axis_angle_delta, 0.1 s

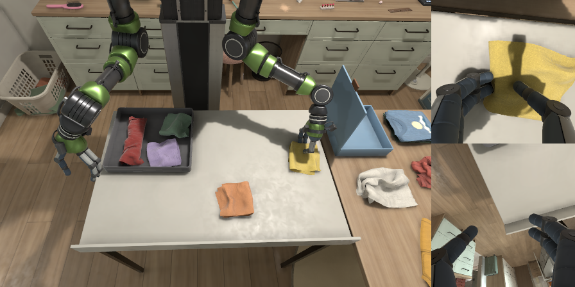R 465 -351 161, 42 0 -91, 20 98 9, 77, tips 0 -48 145, 12 46 146, -12 46 146. L 288 451 26, 0 0 -100, 100 -1 0, 30, tips 0 24 145, 12 -23 147, -12 -23 147. Base. Camera 828 35 868, -55 5 -83, 4 100 3

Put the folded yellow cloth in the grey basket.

right position: 0.0 0.0 0.0; gripper: 7.8; thumb: 0.0 0.0 0.0; index: 0.0 0.0 0.0; middle: 0.0 0.0 0.0
left position: 0.0 0.0 -0.2; thumb: 0.0 0.0 0.0; index: 0.0 0.1 0.0; middle: 0.0 0.0 0.0
base: 0.0 0.0 0.0
